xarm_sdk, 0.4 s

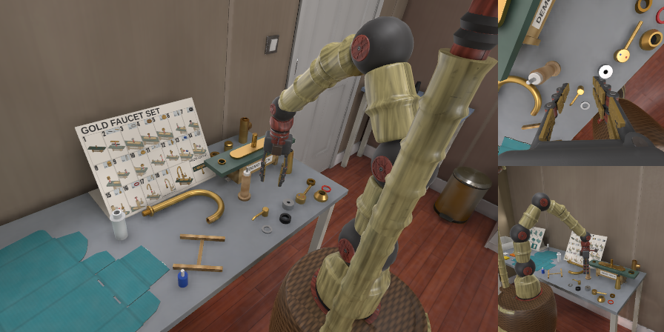R 469 -157 136, 1 0 -100, -77 -64 0, 52. Base. Camera -109 563 818, 57 -59 -57, -67 -74 9
arm.set_servo_cartesian([469.2, -157.4, 135.6, -179.9, -0.4, -49.9])
arm.set_gripper_position(336)
base.move(0.0, 0.0, 0.0)

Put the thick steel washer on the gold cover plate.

arm.set_servo_cartesian([400.4, -97.8, 83.6, -180.3, 0.0, -36.1])
base.move(0.1, 0.0, 0.0)
